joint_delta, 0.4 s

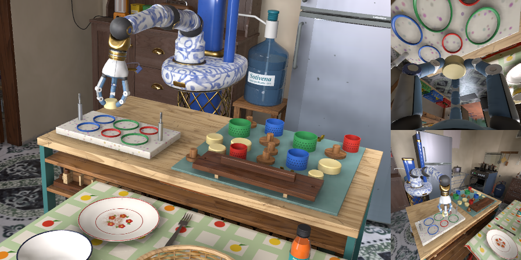R joints -13 72 -36 28 30 78 -34, 742 38 156, 12 -7 -99, 85 53 7, 43, tips 0 -32 146, 23 13 146, -25 14 147. Torso joints 566. Base. Camera 2038 946 698, -85 -38 -38, -43 90 6

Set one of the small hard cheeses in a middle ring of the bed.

R486477524603496421370486t500510497i490493496m512492496 B500500500
